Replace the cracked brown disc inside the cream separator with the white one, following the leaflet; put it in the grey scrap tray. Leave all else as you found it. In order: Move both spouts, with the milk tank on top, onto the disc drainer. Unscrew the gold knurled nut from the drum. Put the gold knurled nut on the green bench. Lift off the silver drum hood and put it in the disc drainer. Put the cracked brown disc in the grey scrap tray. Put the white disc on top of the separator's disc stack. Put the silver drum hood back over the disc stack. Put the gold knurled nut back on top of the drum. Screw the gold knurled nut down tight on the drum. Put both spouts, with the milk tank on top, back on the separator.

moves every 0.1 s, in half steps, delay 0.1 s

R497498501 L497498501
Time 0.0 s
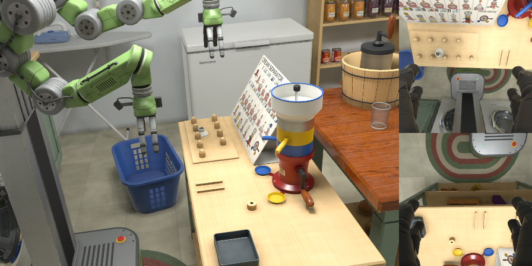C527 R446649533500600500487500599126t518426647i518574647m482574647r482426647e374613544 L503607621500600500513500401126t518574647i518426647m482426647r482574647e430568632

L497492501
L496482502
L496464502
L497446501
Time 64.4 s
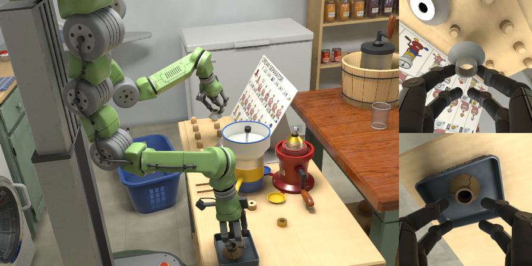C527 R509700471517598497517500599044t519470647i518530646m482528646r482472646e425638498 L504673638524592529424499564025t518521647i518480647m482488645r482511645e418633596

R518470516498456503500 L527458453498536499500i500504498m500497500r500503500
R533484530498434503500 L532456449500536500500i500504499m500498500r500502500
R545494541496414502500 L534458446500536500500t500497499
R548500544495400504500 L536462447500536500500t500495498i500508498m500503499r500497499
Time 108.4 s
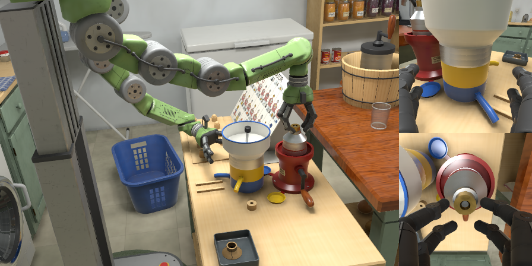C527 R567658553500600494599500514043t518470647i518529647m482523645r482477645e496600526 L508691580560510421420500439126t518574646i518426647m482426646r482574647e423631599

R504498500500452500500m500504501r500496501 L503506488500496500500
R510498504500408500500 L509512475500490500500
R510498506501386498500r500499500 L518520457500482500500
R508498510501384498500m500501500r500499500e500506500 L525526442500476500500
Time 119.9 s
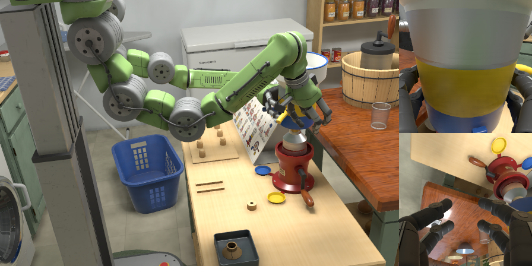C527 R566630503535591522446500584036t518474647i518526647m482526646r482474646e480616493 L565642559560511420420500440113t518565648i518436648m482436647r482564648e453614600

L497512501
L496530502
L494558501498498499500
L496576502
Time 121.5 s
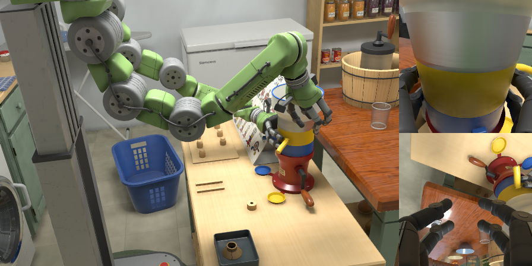C527 R566630503535591522446500584036t518474647i518526647m482526646r482474646e480616493 L565669560560510421421500439113t518565648i518436648m482436647r482564648e463620601

R501480524 Lt500501500i500499500m500499500r500501500
R504464545500502500500 Lt500501500i500499500m500499500r500501500
R508450562 Lt500502500i500499500m500499500r500502500
R509442579 L497498501t500502500i500499501m500499501r500502501
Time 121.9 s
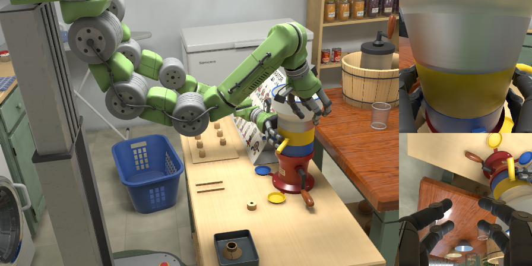C527 R567623512535591522447500585036t518474647i518526647m482526646r482474646e483612498 L565669559560511421421500439119t518568647i518433647m482432647r482567648e462620601

R508440588501500498500 Lt500507500i500496501m500495501r500504501
R504454590 Li500495500m500495500r500504500
R499468592 Lt500504499i500496499r500503499
R492482592 Lm500499499r500502498
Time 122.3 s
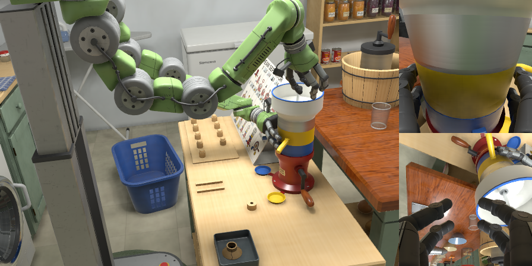C527 R569613532536591522447500585036t518474647i518526647m482526646r482474646e488605508 L565669560560511421421500439126t518574647i518428647m482427647r482572648e462620601

R487492591 Lm500499499
R485498587 Lr500502499
R486500579
R490500557 Li500499500m500499500
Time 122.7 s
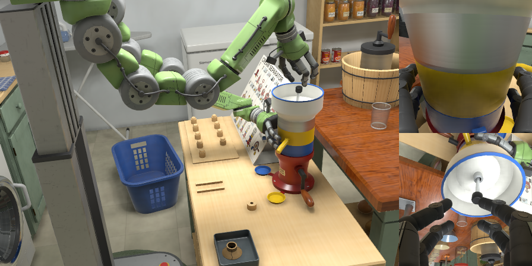C527 R567613552536591522447500585036t518474647i518526647m482526646r482474646e488604518 L565669560560511421421500439126t518574646i518427647m482427647r482574646e462620601

R494498536
R495500516
hold
hold
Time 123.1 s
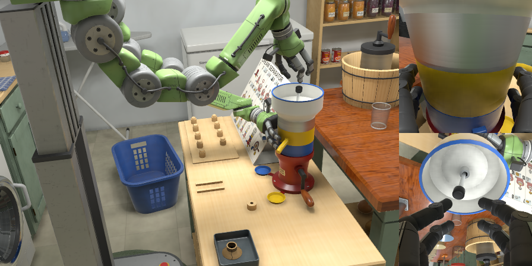C527 R566613557536591522447500585036t518474647i518526647m482526646r482474646e487604520 L565669560560511421421500439126t518574646i518426647m482426647r482574646e462620601

hold
hold
hold
R498510499 L488496504500494500500
R498524499 L476494511500486500500
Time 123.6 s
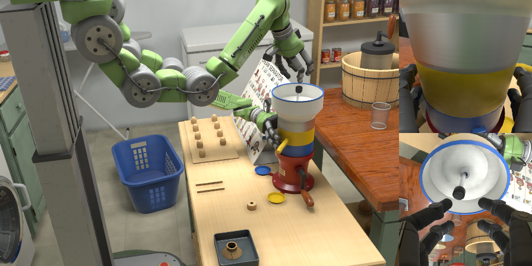C527 R566613557536591522447500585036t518474647i518526647m482526646r482474646e487604520 L565669560561511421421500439126t518574646i518426647m482426647r482574646e460621601

R496536500 L463492517498478499500
R494540498 L458490518499476497500
R494526498 L471494512
R498508499e498502499 L491496504498496499500e482516498
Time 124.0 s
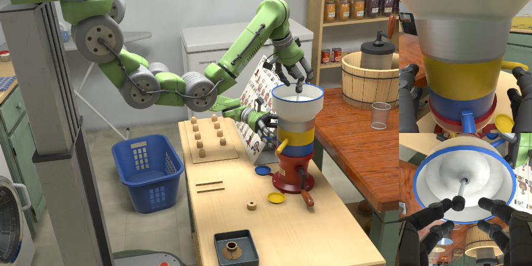C527 R566621557536591522447500585036t518474647i518526647m482526646r482474646e485609519 L557668564572511431431500428126t518574646i518426647m482426647r482574646e445624599

Rt500502500i500498500m500499500 Le488520500
R501508498t500506500i500495500m500495500r500504500 L480498506500492500500
R498516499i500495500 L451492514500482500500
R494512498t500506500i500495500m500495500r500504500 L429486519500480500500
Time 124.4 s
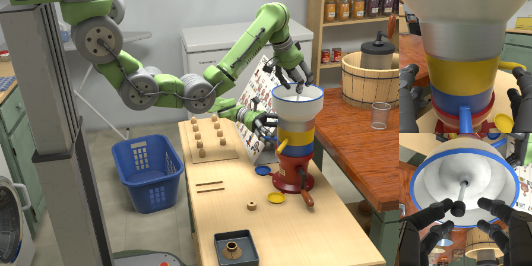C527 R567622557536591522447500585032t518477647i518524647m482524646r482475646e485609519 L556668565574511433433500426126t518574646i518426647m482426647r482574646e441627598

R492500497t500506500i500495500m500495500r500504500 L424480523499484497500
Rt500506500i500495500m500496500r500504500 L430480529499492497500
Rt500506500i500495500m500495500r500504500 L440484535
R502502501t500506500i500494500m500495500r500504500 L455488533
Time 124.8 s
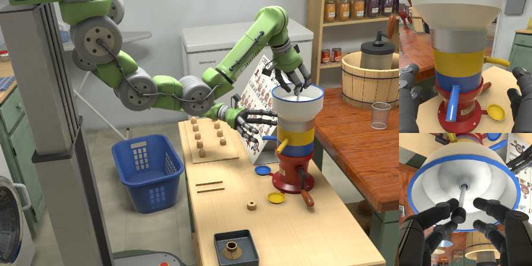C527 R566624557536591522447500585017t518485647i518518647m482518646r482480646e484610519 L541664570581511442442500419126t518574646i518426647m482426647r482574646e421626596

Rt500506500i500494500m500495500r500504500 L471492524
Rt500506500i500494500m500495500r500504500 L483492513
Rt500506500i500494500m500495500r500504500 L491496504
Ri500494500m500495500r500504500
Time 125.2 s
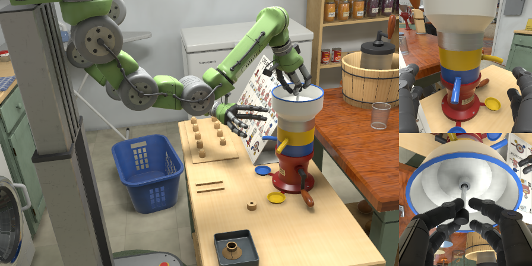C527 R566625557536591522447500585003t518492647i518511647m482513646r482485646e484610519 L534663576581511442442500419126t518574646i518426647m482426647r482574646e414625594

Ri500494499m500495500r500504500
Ri500495499m500495500r500504500
Rt500498499i500499499m500499500r500504500
Rt500493499i500505499m500506500r500498500
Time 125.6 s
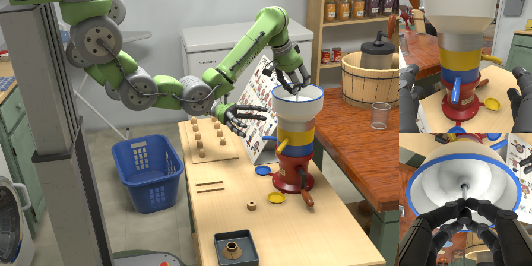C527 R566624557536591522447500585000t518495648i518508647m482507647r482489646e484610519 L534662576581510442442500419126t518574646i518426647m482426647r482574646e414625594

Rt500488499i500511499m500512500r500491500
Rt500485500i500515500m500515500r500486500
Rr500489500
hold
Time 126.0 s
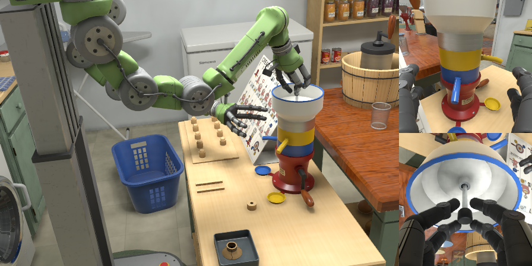C527 R566624557536591522447500585018t518482647i518517646m482516647r482483646e484610519 L534662576581510442442500419126t518574646i518426647m482426647r482574646e414625594

R498498499
hold
hold
R498496499
R498494499
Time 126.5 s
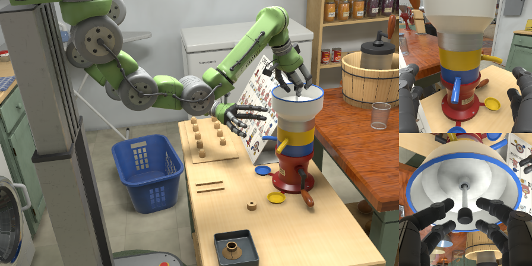C527 R566624557536591522447500585030t518477647i518523647m482523647r482477646e484610519 L534662576581510442442500419126t518574646i518426647m482426647r482574646e414625594

R497488498
R497482498
R499466497
R499448494
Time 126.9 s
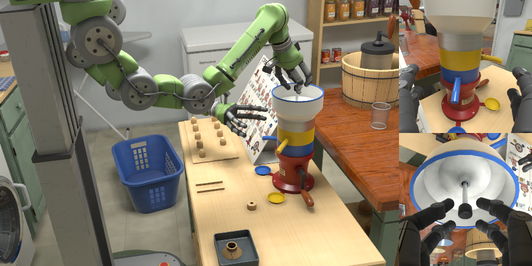C527 R566621557536591522447500585030t518477647i518523647m482523647r482477646e485609519 L534662576581510442442500419126t518574646i518426647m482426647r482574646e414625594

R502438478
R507438455
R511442434
R512448425
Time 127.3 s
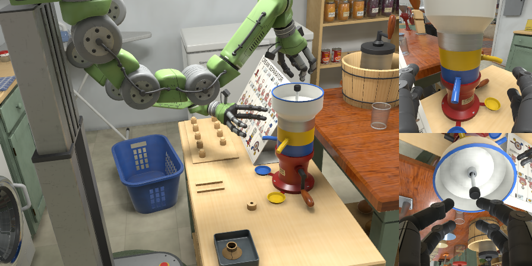C527 R568607548536591522447500585030t518477647i518523647m482523647r482477646e489600516 L534662576581510442442500419126t518574646i518426647m482426647r482574646e414625594

R512460436
R508472458
R502486478
hold
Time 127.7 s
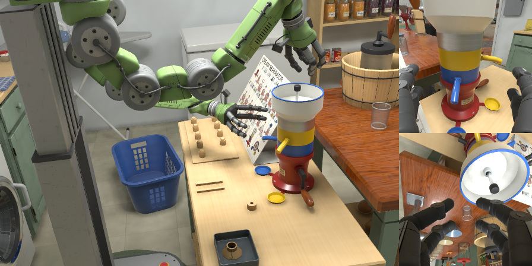C527 R570601538536591523447500585030t518477647i518523647m482523647r482477646e492595511 L534662576581510442442500419126t518574646i518426647m482426647r482574646e414625594

R497498501
hold
hold
hold
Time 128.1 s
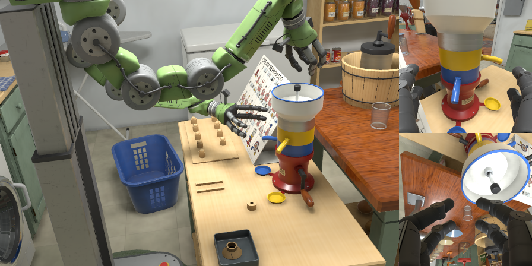C527 R570601538536591522447500585030t518477647i518523647m482523647r482477646e492595511 L534662576581510442442500419126t518574646i518426647m482426647r482574646e414625594

hold
hold
hold
hold
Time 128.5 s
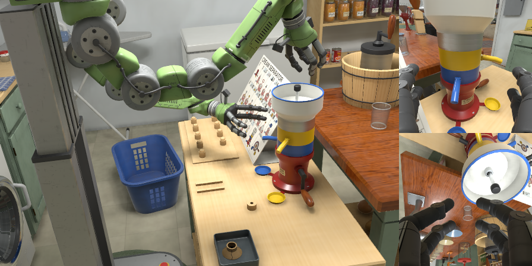C527 R570601538536591522447500585030t518477647i518523647m482523647r482477646e492595511 L534662576581510442442500419126t518574646i518426647m482426647r482574646e414625594

hold
hold
hold
hold
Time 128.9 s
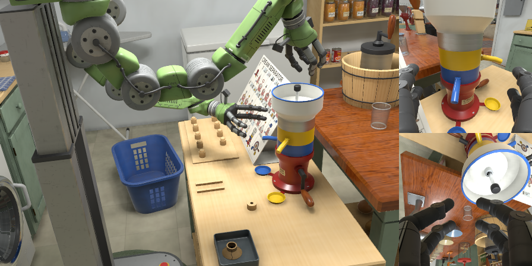C527 R570601538536591522447500585030t518477647i518523647m482523647r482477646e492595511 L534662576581510442442500419126t518574646i518426647m482426647r482574646e414625594

done
